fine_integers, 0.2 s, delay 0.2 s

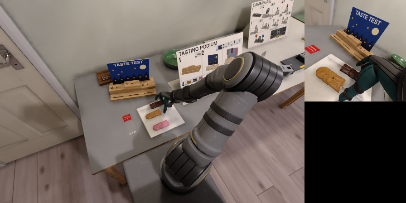R 397 -81 47, -2 35 -94, 100 6 -1, 58, tips 13 -9 103, 13 87 104, 5 37 63. Base. Head -23 55. Camera 5 130 722, 52 -22 -82, -39 -92 0
39727,-8144,4738,-19650,-20769,-3468,5830,1258,-913,10341,1296,8670,10422,500,3684,6262,0,0,0,-3978,9679

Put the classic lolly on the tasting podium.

42674,-7028,3846,-19766,-20794,-3508,3052,1262,1127,9094,1243,7079,9290,501,3693,6262,6,-5,0,-3955,9650
